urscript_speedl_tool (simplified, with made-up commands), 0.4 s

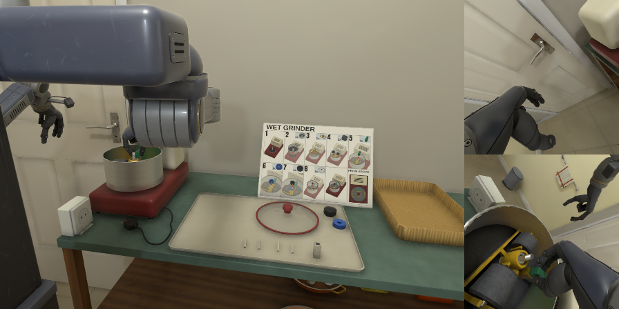R -353 366 1071, -4 95 31, -100 -2 -6, 9, tips 14 31 124, 25 55 125, 6 56 125, -10 42 56, -22 41 51. L -659 304 1065, -27 96 -1, 3 0 -100, 67, tips 15 -6 125, 24 -88 126, 7 -88 126, -10 -40 66, -21 -39 60. Base. Camera 542, 0 32 95, 100 -1 0

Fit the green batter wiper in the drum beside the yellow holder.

right: speedl(in_tool([-0.001, 0.001, -0.005, 0.00, 0.00, 0.00]), a=5)
right: rq_move(255)
right: set_thumb([0.000, 0.000, 0.000])
right: set_index([0.000, 0.000, 0.000])
right: set_middle([0.000, 0.000, 0.000])
right: set_ring([0.000, 0.000, 0.000])
right: set_little([0.000, 0.000, 0.000])
left: speedl(in_tool([0.000, 0.002, -0.001, 0.00, 0.00, 0.00]), a=5)
left: rq_move(75)
left: set_thumb([0.000, 0.000, 0.000])
left: set_index([0.000, 0.000, 0.000])
left: set_middle([0.000, 0.000, 0.000])
left: set_ring([0.000, 0.000, 0.000])
left: set_little([0.000, 0.000, 0.000])
set_base([0.000, 0.000, 0.000])
